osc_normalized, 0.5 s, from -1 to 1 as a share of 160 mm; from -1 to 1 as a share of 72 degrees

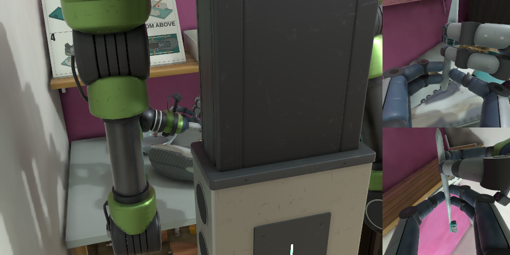R 466 -21 1008, 74 62 24, -67 70 25, 4, tips 0 -9 144, 12 11 146, -12 12 146. L 474 -5 962, 63 -73 -26, -78 -59 -23, 7, tips 0 12 129, 12 -12 129, -12 -12 130. Base. Camera -625 241 1458, 89 -19 -42, -23 -97 -5

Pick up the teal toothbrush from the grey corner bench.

[0.000, 0.000, 0.000, 0.000, 0.000, 0.000, 1.00, 0.000, 0.000, 0.000, 0.000, 0.000, 0.000, 0.000, 0.000, 0.000, -0.002, 0.001, 0.003, 0.000, 0.000, 0.000, 0.77, 0.000, 0.054, 0.015, 0.000, -0.052, 0.012, 0.000, -0.054, 0.014, 0.000, 0.000, 0.000]
